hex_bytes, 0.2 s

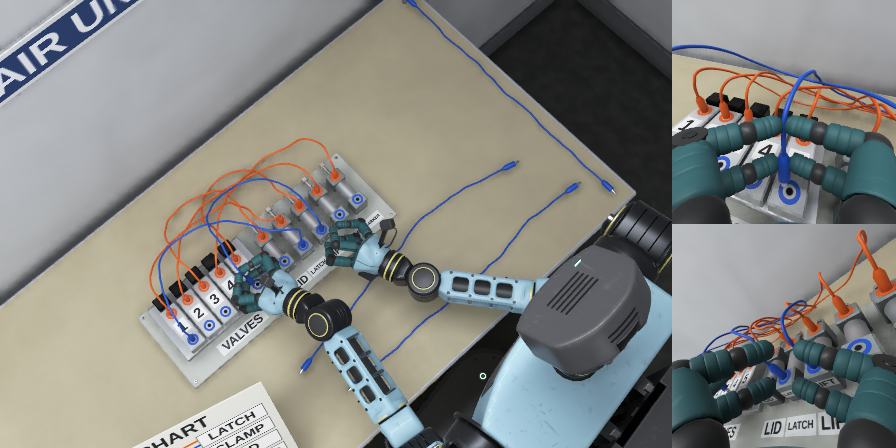R -90 1609 541, -86 7 51, 42 67 61, 13, tips 19 -15 109, 19 15 109, -19 14 109, -19 -15 109. L -262 1600 454, -82 29 50, 51 -4 86, 0, tips 19 8 110, 19 -8 110, -19 -11 109, -19 11 109. Base. Camera 1703, -4 94 33, 100 4 0

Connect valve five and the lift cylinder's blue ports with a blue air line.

800800800800800800E1980080080080080080080080080080080080080C8317C37AC94887FFFF800800800800800800800800800800800800800800800
